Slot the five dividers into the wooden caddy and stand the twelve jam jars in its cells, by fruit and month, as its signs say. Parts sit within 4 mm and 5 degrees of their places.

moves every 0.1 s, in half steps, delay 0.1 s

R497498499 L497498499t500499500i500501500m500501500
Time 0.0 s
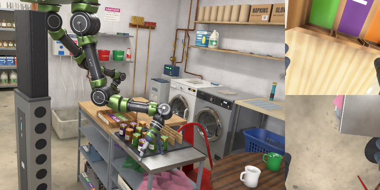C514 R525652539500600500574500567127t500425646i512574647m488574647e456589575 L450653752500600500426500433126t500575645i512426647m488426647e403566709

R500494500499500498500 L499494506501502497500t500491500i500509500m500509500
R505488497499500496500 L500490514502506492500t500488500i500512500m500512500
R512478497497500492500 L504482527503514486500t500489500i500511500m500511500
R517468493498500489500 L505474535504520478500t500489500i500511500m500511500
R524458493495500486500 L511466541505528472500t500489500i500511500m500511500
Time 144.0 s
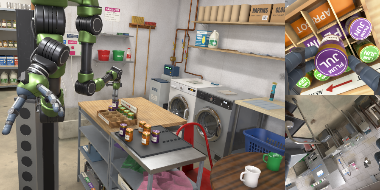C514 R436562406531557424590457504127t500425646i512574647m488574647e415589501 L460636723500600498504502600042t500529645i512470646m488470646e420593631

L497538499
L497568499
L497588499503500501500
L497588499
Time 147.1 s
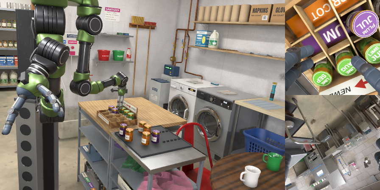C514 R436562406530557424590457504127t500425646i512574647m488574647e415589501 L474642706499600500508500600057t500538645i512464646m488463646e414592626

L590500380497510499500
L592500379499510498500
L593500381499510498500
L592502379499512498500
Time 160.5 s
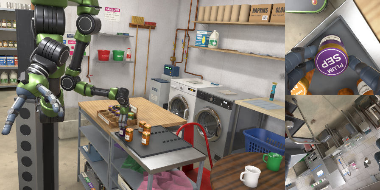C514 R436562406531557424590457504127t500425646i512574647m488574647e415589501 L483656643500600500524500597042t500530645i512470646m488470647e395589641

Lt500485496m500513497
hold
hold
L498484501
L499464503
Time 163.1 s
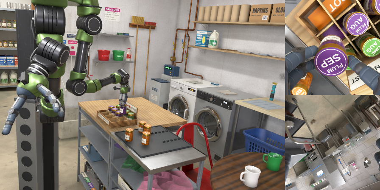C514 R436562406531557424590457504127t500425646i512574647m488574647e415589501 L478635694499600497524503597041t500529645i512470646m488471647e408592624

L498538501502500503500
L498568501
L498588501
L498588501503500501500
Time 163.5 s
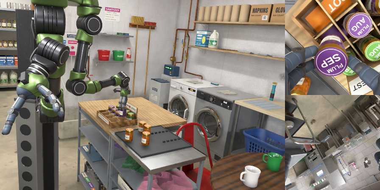C514 R436562406531557424590457504127t500425646i512574647m488574647e415589501 L478642694498600498524502597041t500529645i512470646m488471647e408591624

L498576501
L498556501
L497536502
L498520501
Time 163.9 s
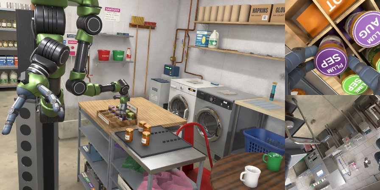C514 R436562406531557424590457504127t500425646i512574647m488574647e415589501 L478654694498600499524501597041t500529645i512470646m488471647e408591624

hold
L498504501t500493499i500506499m500507499
Lt500501500i500501500m500501500
Lt500502500i500498500m500498500
Lt500503500i500497500m500497500
Lt500503500i500496500m500496500
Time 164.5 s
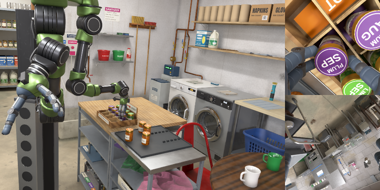C514 R436562406531557424590457504127t500425646i512574647m488574647e415589501 L478656694498600500524501597045t500531645i512469647m488469647e408591624

hold
Lt500503500
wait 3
L498482501
L501464497t500503500i500497500m500497500
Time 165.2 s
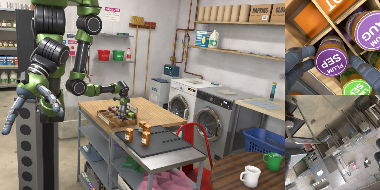C514 R436562406531557424590457504127t500425646i512574647m488574647e415589501 L478656694498600500524501597052t500535645i512466647m488466647e408591624

L511446478500502500500
L525442451500504500500
L543452417500508500500
L558468393499510498500
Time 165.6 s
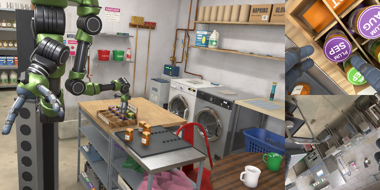C514 R436562406531557424590457504127t500425646i512574647m488574647e415589501 L480648690498600500525501597057t500537645i512463647m488464647e407591624

L566484377499512498500
L569492371499512498500
L571496369499514498500
L570500368499514498500
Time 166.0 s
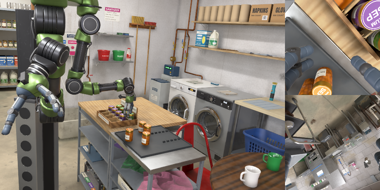C514 R436562406531557424590457504127t500425646i512574647m488574647e415589501 L491645671498600501531500595057t500538645i512463647m488463647e403591629

L570500368497514499500
L571500367497514499500
L571500367496514498500
L571502367498514497500
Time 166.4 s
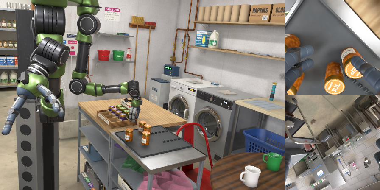C514 R436562406530557424590457504127t500425646i512574647m488574647e415589501 L502645650499600501539500592057t500538645i512463647m488463647e409592636

L571502367499514498500
L571504369499514498500
L563504382
L552506402497508499500
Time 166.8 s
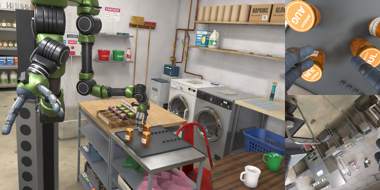C514 R436562406530557424590457504127t500425646i512574647m488574647e415589501 L514646628500600501545499589057t500538645i512463647m488463647e422593636

L536506429497506499500
L523506455
L510504476
hold
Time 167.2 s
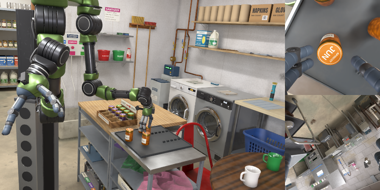C514 R436562406531557424590457504127t500425646i512574647m488574647e415589501 L520647617500600500548500588057t500538645i512463647m488463647e431593633

hold
hold
L499500503
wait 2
L498516504
L498532504
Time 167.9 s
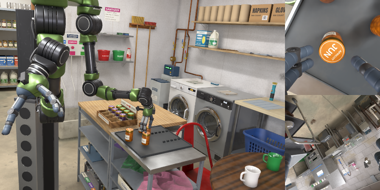C514 R436562406531557424590457504127t500425646i512574647m488574647e415589501 L521647616500600500548500588057t500538645i512463647m488463647e432593632

L498544504
L499544503t500498500i500503500m500503500
L499536503t500496500
L499524503t500498500
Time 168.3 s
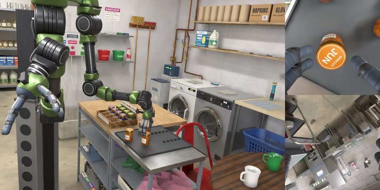C514 R436562406531557424590457504127t500425646i512574647m488574647e415589501 L521653616500600500548500588057t500537645i512463647m488464647e432593632

Lt500495499i500504499m500504499
Lt500500501i500501500m500501500
Lt500501500
L498500501t500497500i500503500m500504500
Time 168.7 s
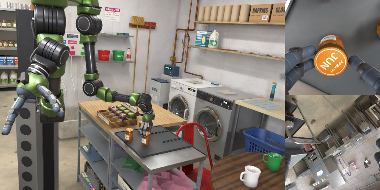C514 R436562406531557424590457504127t500425646i512574647m488574647e415589501 L521656616500600500548500588050t500534646i512467646m488467647e432593632

Lt500495500i500505500m500505500
Lm500505500
Lt500495500i500505500m500499500
Lt500497499i500502499m500503499
Lt500491498i500506499m500507499
Lt500486496i500510498m500513497
Lt500485496i500512498
